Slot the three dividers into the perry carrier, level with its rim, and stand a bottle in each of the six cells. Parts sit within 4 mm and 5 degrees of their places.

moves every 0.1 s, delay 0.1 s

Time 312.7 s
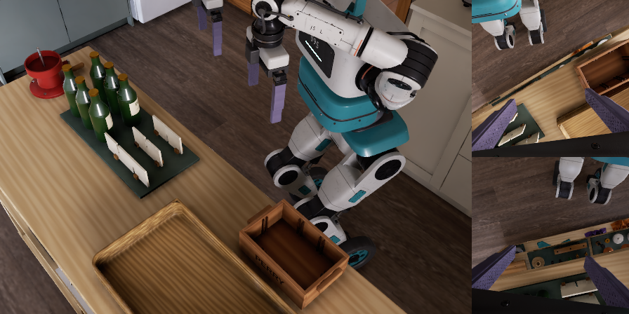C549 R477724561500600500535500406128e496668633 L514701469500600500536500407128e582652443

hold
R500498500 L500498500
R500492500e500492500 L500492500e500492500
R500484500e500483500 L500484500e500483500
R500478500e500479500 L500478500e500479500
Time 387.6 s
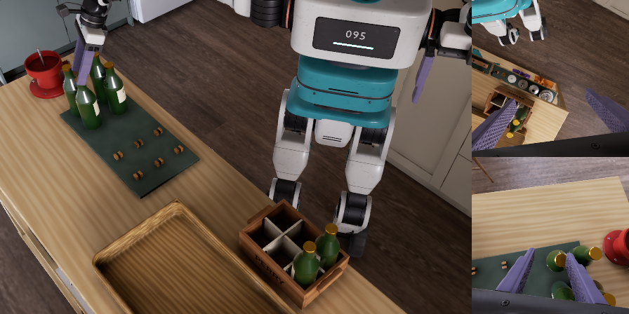C549 R380730528462591484462500592057e456687592 L607674437500600500597500477128e666625478

R493505506
hold
hold
hold
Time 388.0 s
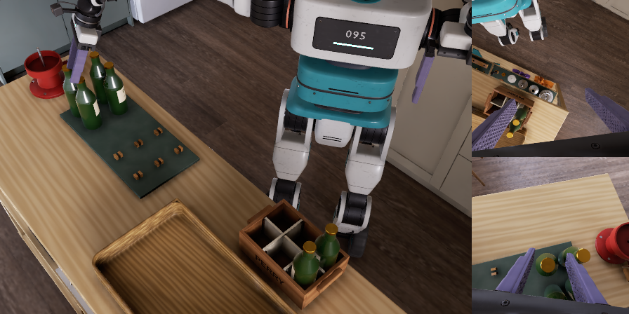C549 R377732530460591485464500593057e456687592 L607674437500600500597500477128e666625478

hold
R500508500
R501516500
R501522500
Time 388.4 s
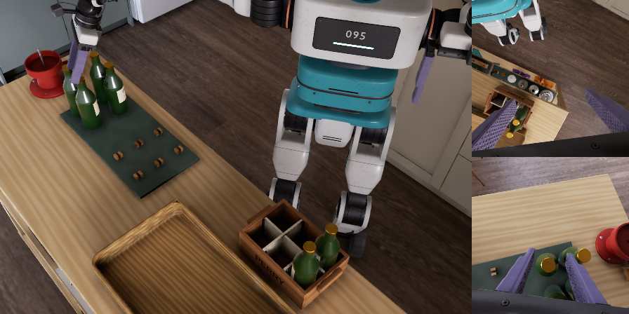C549 R377734530460591485464500593057e456687593 L607674437500600500597500477128e666625478

R500524500e502505502
R500521499
R500515499
R501508500
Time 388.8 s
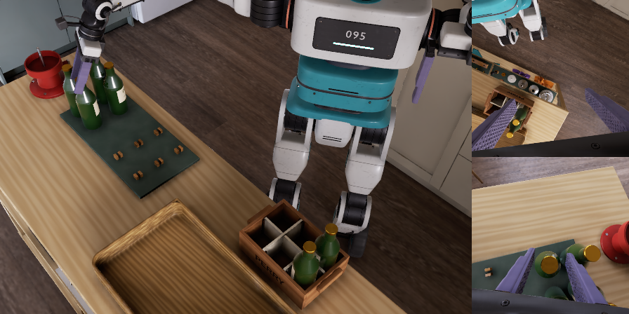C549 R378744530460591485464500593057e457688594 L607674437500600500597500477128e666625478

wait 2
R500500500500500500460
R500500500500500500460
R500500500500500500460
hold
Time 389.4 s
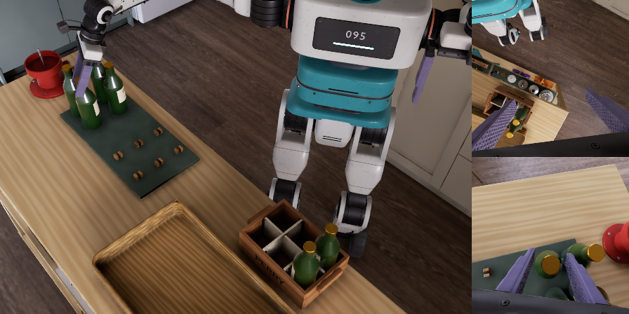C549 R378745530460590485464500593057e457688594 L607674437500600500597500477128e666625478

R499500500500500500460
R499500500500500500470
hold
hold
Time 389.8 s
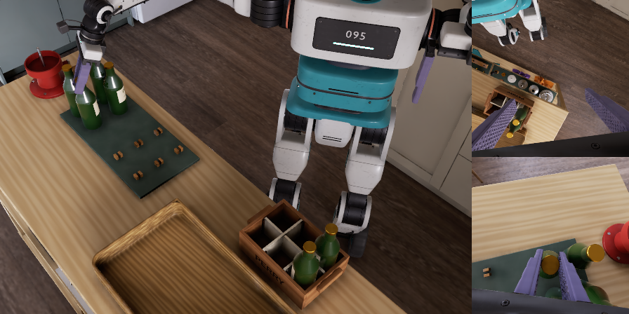C549 R378745530460591485464500593028e457688594 L607674437500600500597500477128e666625478

hold
R500500500
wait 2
R500488500
R501475499
R506461493500498500500e497499496
R514453488500496501500
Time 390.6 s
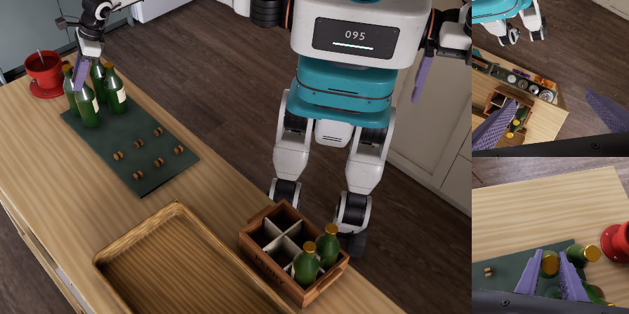C549 R378738530461591485464500593028e456687593 L606673437500600500597500477128e666625478

R524457479499493501500
R533469472499490500500
R539481466499488500500e497502496
R542489464500487500500
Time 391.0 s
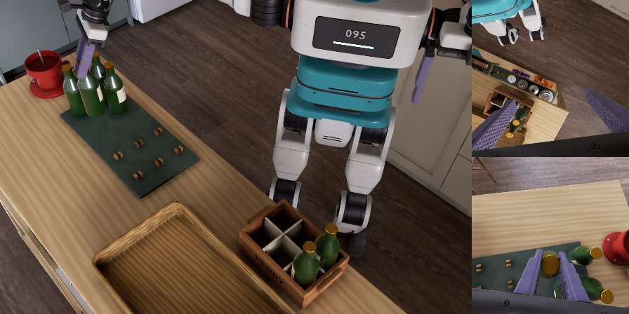C549 R390722520463591480453500588028e455687591 L607674437500600500597500477128e666625478

R543494463500487500500
R543498464500486500500
R544499464499486500500e494501491
R544498464499487500500e492501488
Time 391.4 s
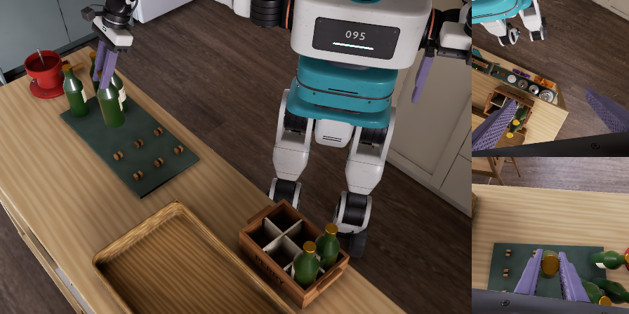C549 R409721504467591473436500577028e453686588 L606674437500600500597500477128e666625478

R543498464500487500500e489499482
R543498464500487499500
R544499465500487499500
R544499466500487500500
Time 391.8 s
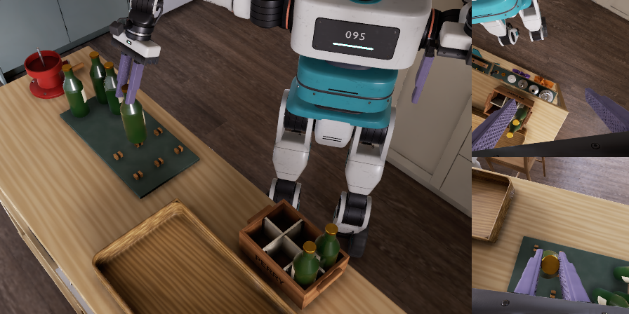C549 R428721488474591467422500563028e448685579 L606674437500600500597500477128e666625478

R544498466500487500500
R545498466500487500500
R545498467499486500500
R545498467499486500500
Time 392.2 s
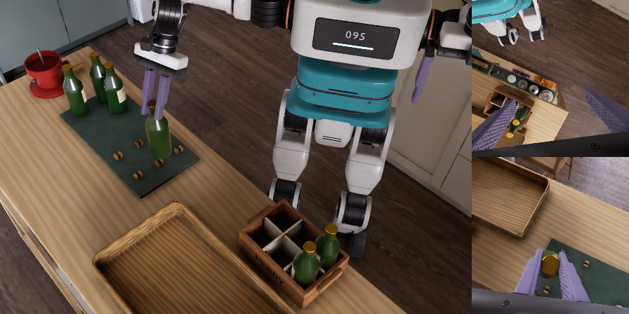C549 R448721473480591463411499546028e442683565 L606674437500600500597500477128e666625478

R546498468500487499500
R546499468500487499500e495495456
R545498468500487500500e497494456
R545498468499487500500e501492454
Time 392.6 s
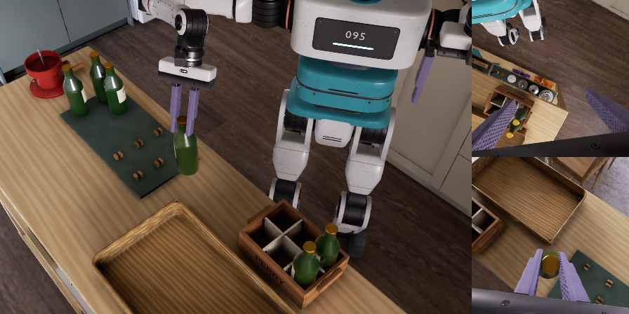C549 R468721458489591459404500527028e440681546 L606673437500600500597500477128e666625478

R546498469499487500500
R546498469500487500500
R547498470500487500500
R547498470499487500500
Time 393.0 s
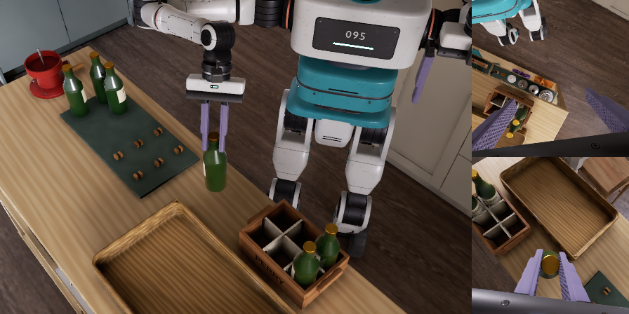C549 R489721444497591458400500507028e443679524 L607674437500600500597500477128e666625478

R547498471499487500500
R547498471500487499500e519494458
R547498471500487499500
R547498472499487500500
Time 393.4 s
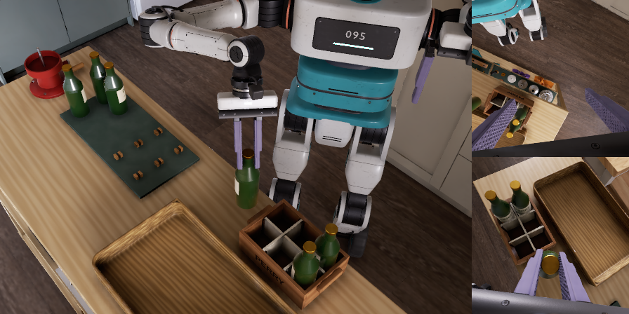C549 R510721431506591459401500487028e452677505 L607674437500600500597500477128e666625478

R547498472499487500500
R546499473500487500500
R543501475500488500500
R538503478499489499500
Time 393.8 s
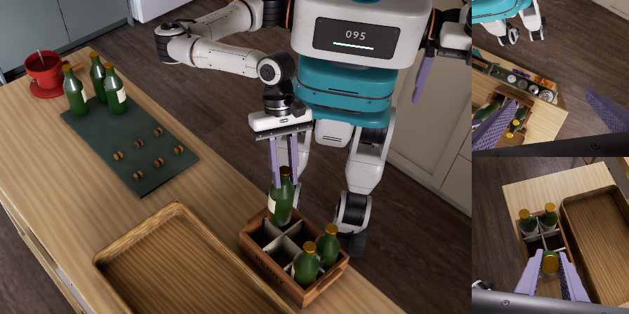C549 R530721419513591461405500468028e465677489 L607674437500600500597500477128e666625478

R527506485499492499500
R515508491499496500500
R505505496
hold
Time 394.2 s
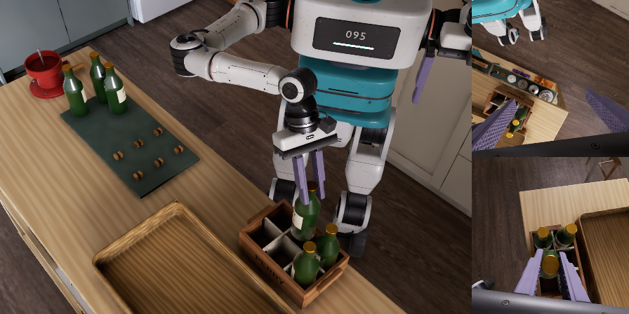C549 R541725413518590461409500458028e471679484 L607674437500600500597500477128e666625478

R500498501
hold
hold
hold
R500504501
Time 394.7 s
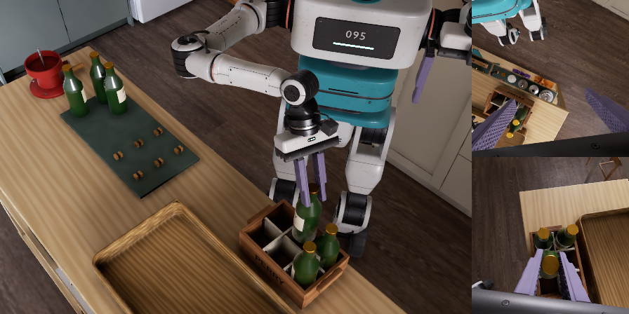C549 R541725413518590461409500459028e471679484 L607674437500600500597500477128e666625478

R500510501
R500516501
R500519500
R500522501
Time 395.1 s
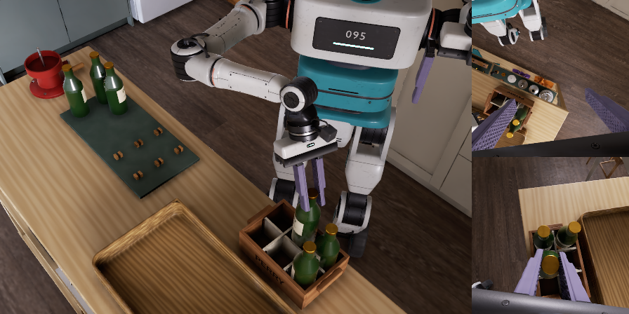C549 R541732413518590461409500459028e470683484 L607674437500600500597500477128e666625478

R499522500
R500521501e500507500
R500518501e499505501
R500513501
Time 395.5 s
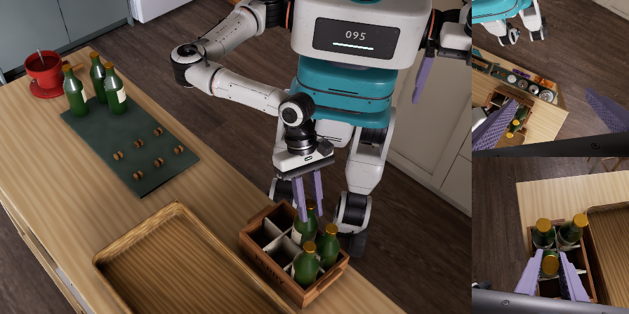C549 R541742413518590461409500459028e469687484 L607674437500600500597500477128e666625478

R500509500500500500529
R500504500
hold
hold
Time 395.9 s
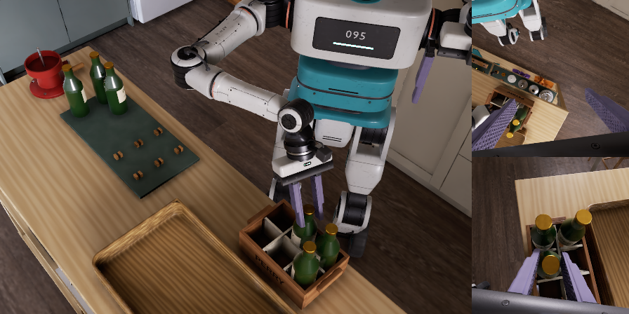C549 R541744413518590461409500459058e469688485 L607674437500600500597500477128e666625478

hold
hold
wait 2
R500490500
R498478501
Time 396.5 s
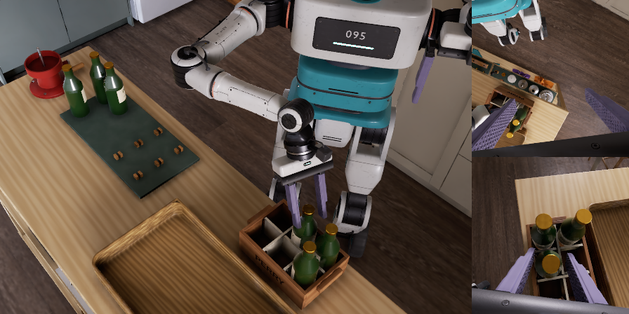C549 R541743413518590461409500459057e469687485 L607674437500600500597500477128e666625478

R490467506500503500500
R478464513500507500500
R465474519500510500500
R457488524501512500500
